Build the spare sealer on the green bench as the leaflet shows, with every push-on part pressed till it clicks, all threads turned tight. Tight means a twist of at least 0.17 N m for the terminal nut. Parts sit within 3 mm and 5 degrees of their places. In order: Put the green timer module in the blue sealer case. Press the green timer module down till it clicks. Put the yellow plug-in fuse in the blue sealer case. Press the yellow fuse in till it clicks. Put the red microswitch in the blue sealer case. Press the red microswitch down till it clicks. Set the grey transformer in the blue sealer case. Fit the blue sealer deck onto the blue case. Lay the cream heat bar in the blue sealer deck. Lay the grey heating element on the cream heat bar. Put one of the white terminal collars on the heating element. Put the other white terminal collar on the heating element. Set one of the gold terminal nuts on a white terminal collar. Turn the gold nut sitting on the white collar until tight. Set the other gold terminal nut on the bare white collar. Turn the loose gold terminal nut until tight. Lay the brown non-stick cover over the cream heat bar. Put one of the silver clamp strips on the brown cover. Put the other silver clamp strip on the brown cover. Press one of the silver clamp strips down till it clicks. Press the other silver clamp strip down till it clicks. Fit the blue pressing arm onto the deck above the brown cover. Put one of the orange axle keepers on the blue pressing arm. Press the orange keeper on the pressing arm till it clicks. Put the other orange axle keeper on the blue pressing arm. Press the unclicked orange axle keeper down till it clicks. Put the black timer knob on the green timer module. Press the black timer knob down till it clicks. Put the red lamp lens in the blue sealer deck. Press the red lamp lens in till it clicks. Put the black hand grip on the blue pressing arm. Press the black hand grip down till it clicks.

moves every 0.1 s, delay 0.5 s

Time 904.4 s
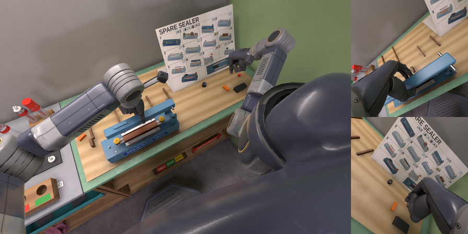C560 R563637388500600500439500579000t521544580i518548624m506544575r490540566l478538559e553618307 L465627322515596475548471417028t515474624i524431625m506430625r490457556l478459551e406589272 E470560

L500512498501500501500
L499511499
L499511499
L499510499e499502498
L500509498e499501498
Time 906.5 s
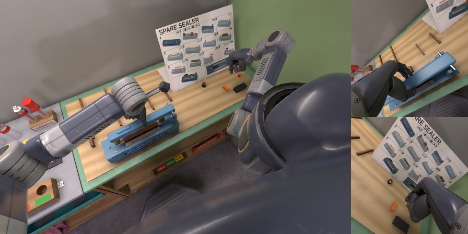C560 R563637388500600500439500579000t521544580i518548624m506544575r490540566l478538559e553618307 L465635322513596476548473417028t515474624i524431625m506431625r490457556l478459551e407593269 E470560

hold
hold
hold
L500502498503501502500
L500505498506502503500
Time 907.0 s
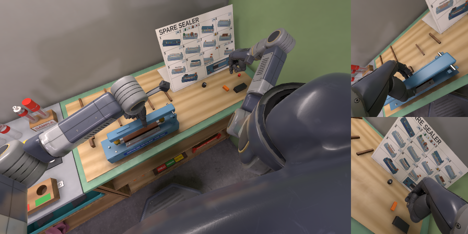C560 R563637388500600500439500579000t521544580i518548624m506544575r490540566l478538559e553618307 L466635322513596476548473417028t515474624i524431625m506431625r490457556l478459551e407593269 E470560

L500508498505501502500
L500509498
L499510499e499502499
L499510499e499501499
L500506499
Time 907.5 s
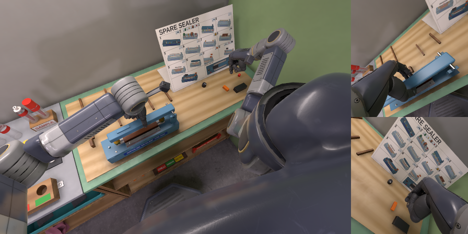C560 R563638388500600500439500579000t521544580i518548624m506544575r490540566l478538559e553618307 L465635322511597478548475416028t516474624i523431626m506431625r490457556l478459551e407593269 E470560

hold
hold
Ri499501500
Rt500500508i499509502
Rt498492529i497528504 Lt501479494
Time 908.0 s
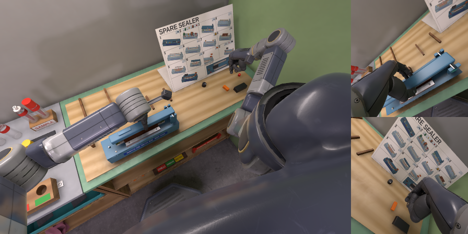C560 R563637388500600500439500579000t521544580i518548624m506544575r490540566l478538559e553618308 L465641322509598482548479414028t516474624i523431626m506431625r490457556l478459551e406595268 E470560

Rt496468543i497547502
Rt495449535i499551498l501501500
Rt496453516i500537495
Rt498470501
Rt499488498
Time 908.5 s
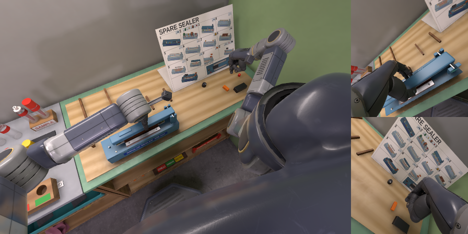C560 R563637389500600500439500579000t521544584i517550625m506544575r490540566l478538559e553618308 L465641322510598482548479414028t516474624i523431626m506431625r490457556l478459551e406595268 E470560

Rt500495499
hold
R500502499t500504501i500496500 Lt500485496i499509497m500508497
R500513499t500512501i500489500 Lt500496499i500503499m500502499
R500525499 Lt500501500i500499500m500499500
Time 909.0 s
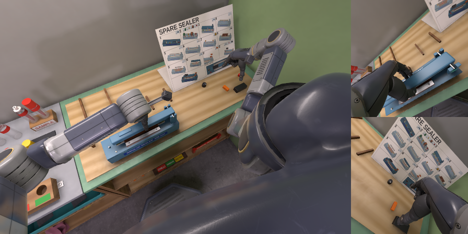C560 R563637389500600500439500579068t515489623i515601625m506544575r490540566l479539559e553618308 L465641322510598482548479415028t516474624i523431626m506431625r490457556l478459551e406595268 E470560

R499535499t500512500 Lt500502500i500498500m500498500
R499539499t500512500i500493499 L500497499t500503500i500497500m500497500
R500534499t500513500i500488500 L500488498t500503500i500497500m500497500
R500524498t500504500i500498500 L499478498m500498500
R500511498t500505500i500495500m500500498r500500499l500500499 L495472496500501500500t500502500r500501502l501502502
Ri500496500m500500499r500500499l501500500 L489471490501502501500r500502506l501502505
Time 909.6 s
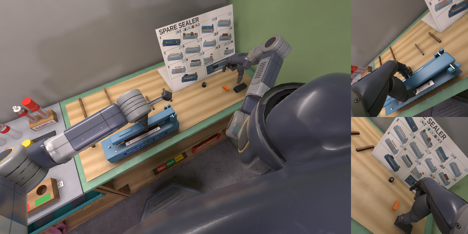C560 R563645389500600500439500579052t515499624i515590626m506544575r490540566l479539559e552619306 L465641322510598482548479415031t515476624i523429625m506430625r490457556l478459551e406595268 E470560

R499499499t500504500i500495500m500499500r500500501 L477476480502504501500r500502504l500501504e476492486
Rt500503500i500497500m500500501r500500501l500500501 L466482472503506501500r500503504l500501503e466495472
Rt500501500i500498500 L460487467503507501500i501500500r500502504l500500502e463499461
Rt500505499i500494499m500500498r500500498l500500498 L460490466504507502500e465500454
Rt500501500i500498500m501500500r500500499l501500500 L460493466504508502500l501500502e468500447
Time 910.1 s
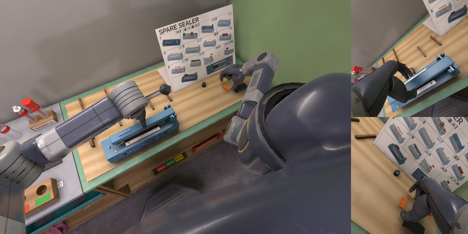C560 R563659389500600500439500579037t515511624i515582625m506544574r490540566l478539559e550621302 L464632321509598482547480414037t515479624i523426625m506427625r490458557l479460552e405592269 E470560

Rt500501500i500501500m500500501 L461495467503508501500r500499502e471500439
Rm500500501r500500501l500500501 L460497467503507501500l500500502e476499431
L459498467504507501500l500500502e483497423
L459500466504507501500e492495417
L460501466504507501500r500500501e503491415
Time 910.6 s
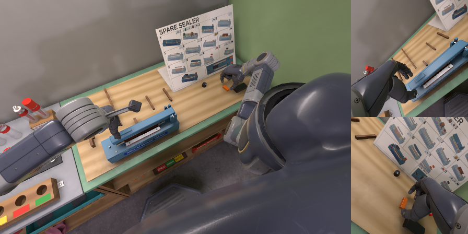C560 R563659389500600500439500579028t515516624i515575625m506544573r490540566l479539559e551622302 L445624306505599488537487408038t515479624i524426625m506427625r490461564l478461557e389591252 E470560

L461501468504507501500
L463502470503506501500
L469504475503505501500
L477504481502504501500
L487503490501502500500
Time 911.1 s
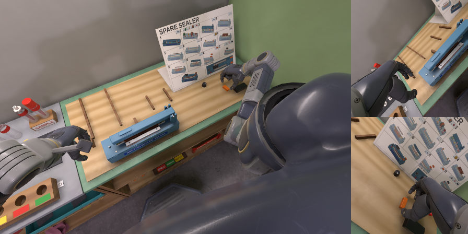C560 R563659389500600500439500579029t515516624i515577625m506543574r490540566l479539560e551621303 L423622289502600495523494403038t515479624i524426625m506427625r490460566l479461559e377589213 E470560

hold
L500500499
hold
hold
hold
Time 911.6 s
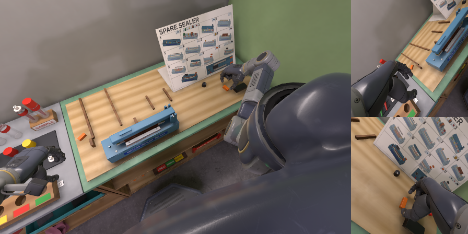C560 R563659389500600500439500579029t515516624i515577625m506543574r490540566l479539560e551621303 L407624276500600500513500401038t515479624i524426625m506427625r490460566l479461559e387584177 E470560

R501499499
hold
R501499499
L501499499
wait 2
R501504499
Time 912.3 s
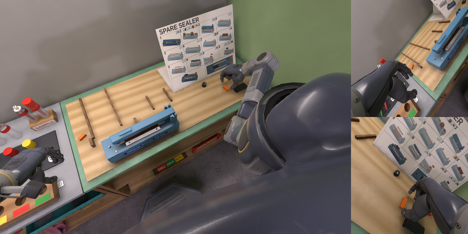C560 R563659389500600500439500579029t515516624i515577625m506543574r490540566l479539560e551621303 L407624276500600500513500401038t515479624i524426625m506427625r490460566l479461559e388583175 E470560

R502512499
R502515499
R501512499
R500506500
hold
R500499499
hold
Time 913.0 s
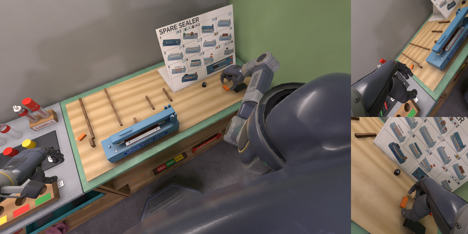C560 R564661389500600500439500579029t515516624i515577625m506543574r490540566l479539560e551622303 L407624276500600500513500401038t515479624i524426625m506427625r490460566l479461559e388583175 E470560

Rt500501500
Rt500505500i500495500
hold
Rt500505500
Rt500504500i500495500
Rt500504500
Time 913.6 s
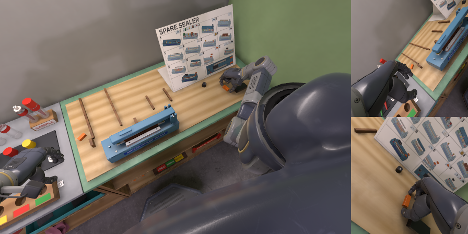C560 R564665389500600500439500579029t515516624i515577625m506543574r490540566l479539560e550622302 L407624276500600500513500401038t515479624i524426625m506427625r490460566l479461559e388583175 E470560

Rt500504500i500495500
Rt500499500i500499500
Rt500504499i500496499r500500499
Rt500508498i501491498m500500497r500500497l500500497
Rt501511498i501491498l501500497
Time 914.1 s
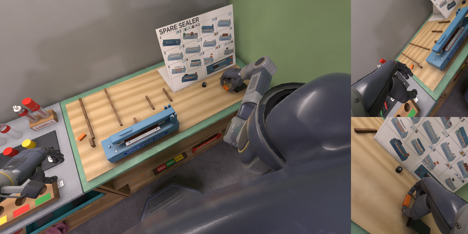C560 R564665389500600500439500579020t515522624i515571625m506543574r490540566l479539560e550622302 L407624276500600500513500401038t515479624i524426625m506427625r490460566l479461559e388583175 E470560

R500493499i501490498m500500497r500500497
R500484499m500500497r500500497l501501498
R494473494500497500500m500500497l501501498
R485465487500491500500m500500497r500500497l500500498
R478460481500487500500m500500497r500500497l500500498 L500500499
R473457477500484500500
R469458473500482501500m500500497r500501497l500501498
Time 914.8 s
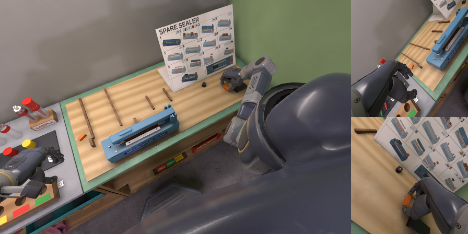C560 R564664389500600500439500579017t515524624i515569625m506543571r490540563l479539557e550622302 L407624276500600500513500401038t515479624i524426625m506427625r490460566l479461559e388583175 E470560

R467461471499480501500
R464466469499478500500
R461472467499476500500m500501498r499501499l500501498
R459481464499475501500e502502495
R457489462499474501500e515502488
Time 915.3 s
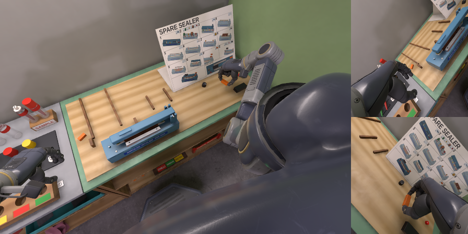C560 R555645382501600501426500567017t515523624i515569625m506543567r490540559l479540554e550622302 L407624276500600500513500401038t515479624i524426625m506427625r490460566l479461559e388583175 E470560

R456495461499473501500m500501499r500502499e520501487
R455498460499473501500e516500491
R455500461499473501500e509501495
R456502462499474501500e503500498
R458505463499475501500e502499500
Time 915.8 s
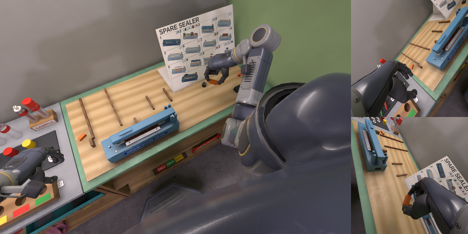C560 R535628365501600501405500531018t515523624i515569625m506544563r490541557l478541551e549623302 L407624276500600500513500401038t515479624i524426625m506427625r490460566l479461559e388583175 E470560

R460509465499476501500e506497503
R467512471500480501500e508496504
R476513478500485501500e507497503
R486510487499491501500e504498502
R495505495
